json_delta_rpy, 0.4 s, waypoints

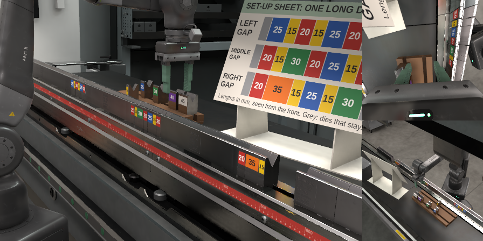R 445 -261 113, -1 -1 -100, -90 43 0, 55. Base. Camera -598 -863 339, 84 47 -25, 50 -87 3

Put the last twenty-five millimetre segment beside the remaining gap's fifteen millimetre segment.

{"arm": {"position": {"x": 94.3, "y": 112.5, "z": -0.5}, "rotation": {"roll": 0.3, "pitch": -0.4, "yaw": -0.5}}}
